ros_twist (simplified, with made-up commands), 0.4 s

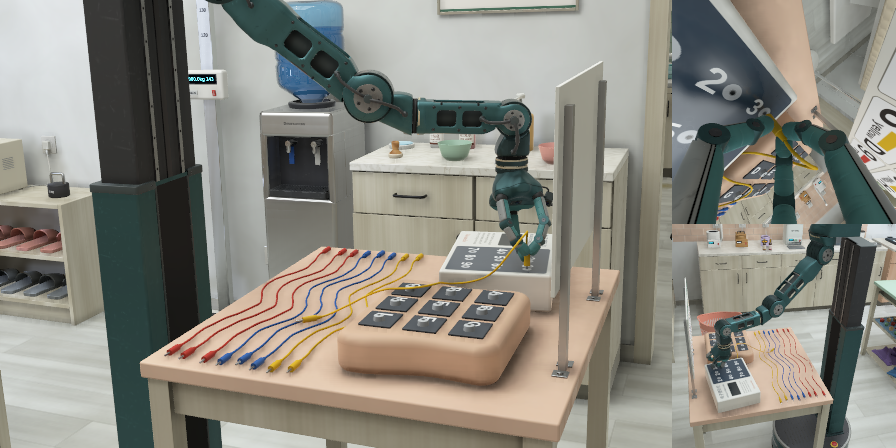R 619 80 113, 32 -56 -76, 38 -66 65, 6, tips 0 -21 152, 5 3 152, -6 3 151. Base. Camera 911 -1449 552, -39 89 -24, 92 39 -4

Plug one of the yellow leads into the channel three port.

twist: {linear: {x: 0.002, y: -0.005, z: -0.024}, angular: {x: 0.00, y: 0.00, z: 0.00}}
gripper: {position: 0.005}
thumb: {thumb_x: 0.000, thumb_y: 0.000, thumb_z: 0.000}
index: {index_x: 0.000, index_y: 0.000, index_z: 0.000}
middle: {middle_x: 0.000, middle_y: 0.000, middle_z: 0.000}
cmd_vel: {linear: {x: 0.000, y: 0.000}, angular: {z: 0.000}}
